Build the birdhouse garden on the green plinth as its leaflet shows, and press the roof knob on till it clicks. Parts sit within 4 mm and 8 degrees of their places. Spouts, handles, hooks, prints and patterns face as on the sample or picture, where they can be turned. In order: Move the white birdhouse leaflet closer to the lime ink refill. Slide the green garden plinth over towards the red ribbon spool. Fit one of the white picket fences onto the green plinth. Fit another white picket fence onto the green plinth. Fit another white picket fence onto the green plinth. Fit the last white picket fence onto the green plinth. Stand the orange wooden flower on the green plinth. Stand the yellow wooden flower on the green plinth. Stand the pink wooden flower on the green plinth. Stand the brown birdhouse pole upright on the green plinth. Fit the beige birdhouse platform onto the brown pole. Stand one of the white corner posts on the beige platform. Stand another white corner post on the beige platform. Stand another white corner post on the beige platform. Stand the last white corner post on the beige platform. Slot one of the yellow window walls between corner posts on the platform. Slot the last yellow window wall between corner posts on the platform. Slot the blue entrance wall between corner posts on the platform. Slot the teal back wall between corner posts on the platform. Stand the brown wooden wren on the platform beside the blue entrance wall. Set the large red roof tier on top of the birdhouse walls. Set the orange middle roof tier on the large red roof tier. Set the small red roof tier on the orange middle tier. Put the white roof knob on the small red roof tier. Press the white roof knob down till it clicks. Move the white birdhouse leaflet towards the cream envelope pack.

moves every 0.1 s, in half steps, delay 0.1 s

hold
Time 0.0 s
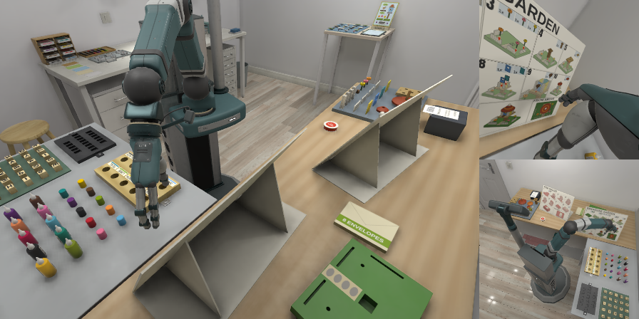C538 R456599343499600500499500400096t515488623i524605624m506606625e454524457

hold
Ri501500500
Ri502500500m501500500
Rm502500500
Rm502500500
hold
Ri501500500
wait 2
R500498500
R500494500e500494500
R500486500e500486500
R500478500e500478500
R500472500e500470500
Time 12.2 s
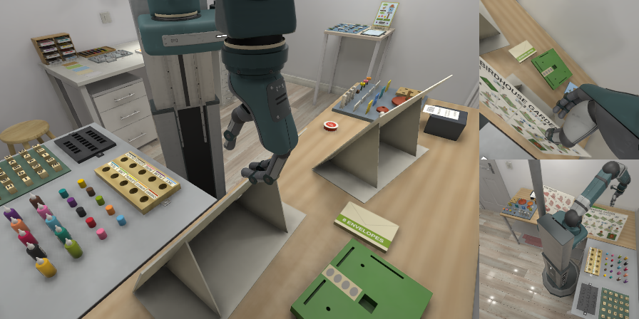C538 R503554322454582535563558448031t515524624i524570625m506570625e479451389

R494498500
hold
hold
hold
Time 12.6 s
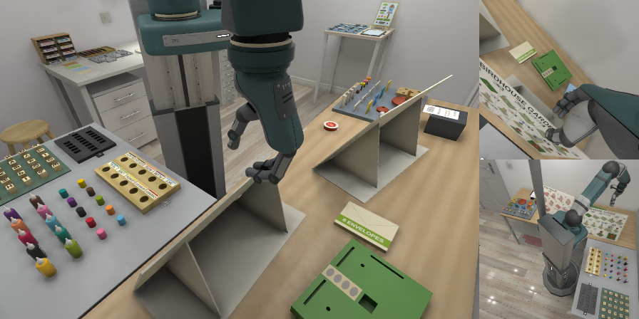C538 R502554322454582535563558448031t515524624i524570625m506570625e479451389

hold
hold
R505516504
R510530506
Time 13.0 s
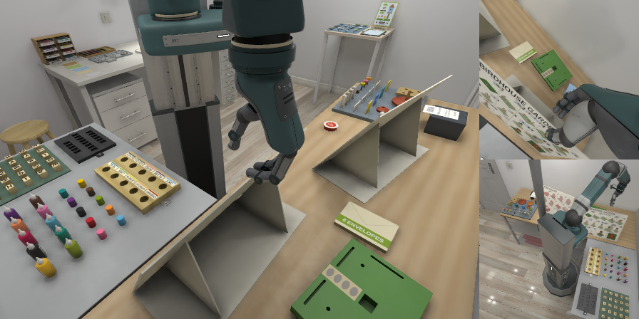C538 R502555322454582535563557448031t515524624i524570625m506570625e479452388

R510532506500498500500
R508524506
R503516505
R502508501
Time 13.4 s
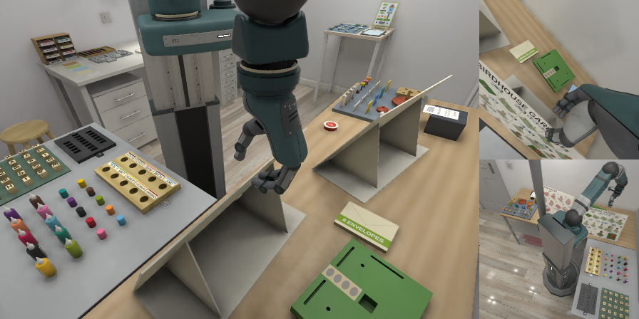C538 R504561324454582534564558449031t515524624i524570625m506570625e481454387

R501504498
hold
hold
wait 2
R502512507
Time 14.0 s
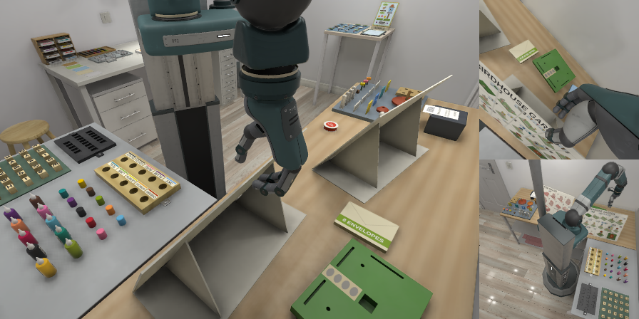C538 R504561324454582534564557449031t515524624i524570625m506570625e481454387

R504524514
R504532517
R504534517500502500500
R500532516
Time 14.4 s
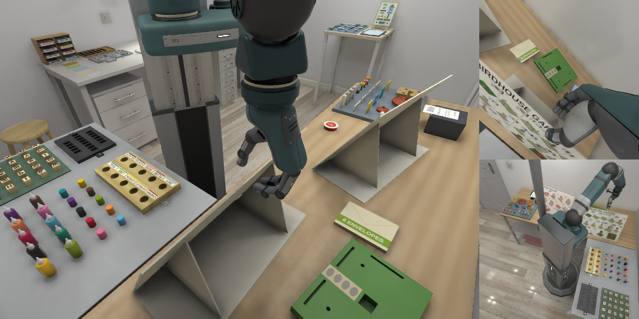C538 R505566326454582534564558448031t515524624i524570625m506570625e482455387

R496530515
R490526512
R485524511
R487522510
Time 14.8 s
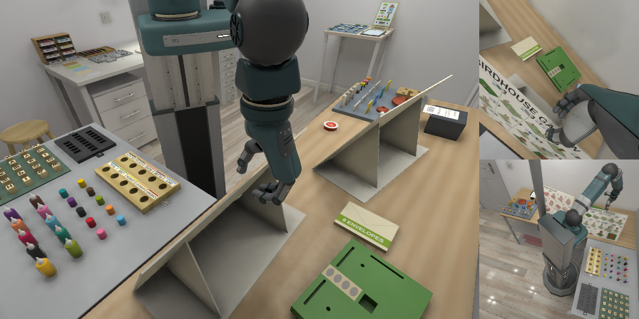C538 R504573329454582535563558448031t515524624i524570625m506570625e482456386

R488520508
R493512505
hold
hold
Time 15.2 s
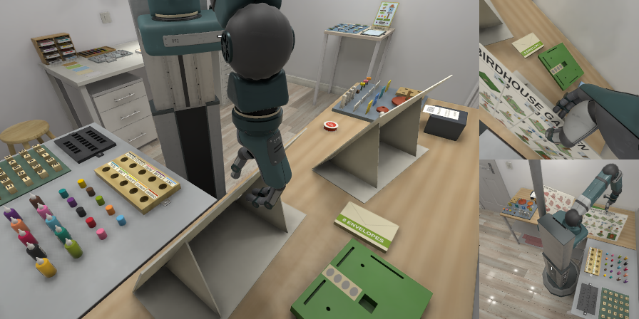C538 R502576330454582535563558448031t515524624i524570625m506570625e482457386

Rt500504500i500496500m500496500
hold
Rt500504500i500496500m500495500
Rt500504500i500496500m500495500
Ri500496500m500496500
